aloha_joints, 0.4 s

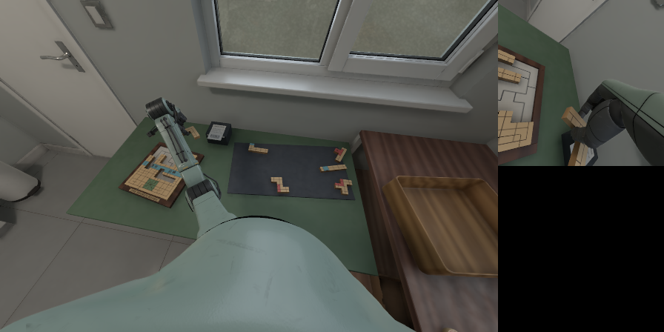R joints -39 43 80 -16 -85 -12, 689 416 191, 23 -27 -94, 77 64 0, 10, tips 20 36 149, 21 77 150, 8 54 76, -13 51 68. Torso joints 544. Base. Camera 102 10 781, 57 7 -82, 13 -99 0
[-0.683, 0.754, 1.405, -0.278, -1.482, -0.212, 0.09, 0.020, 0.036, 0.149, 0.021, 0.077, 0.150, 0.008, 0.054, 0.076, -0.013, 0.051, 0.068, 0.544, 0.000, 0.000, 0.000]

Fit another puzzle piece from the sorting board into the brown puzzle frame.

[-0.759, 0.892, 1.118, -0.103, -1.281, -0.410, 0.00, 0.022, 0.058, 0.142, 0.025, 0.054, 0.143, 0.008, 0.054, 0.076, -0.013, 0.051, 0.068, 0.544, 0.000, 0.000, -0.001]
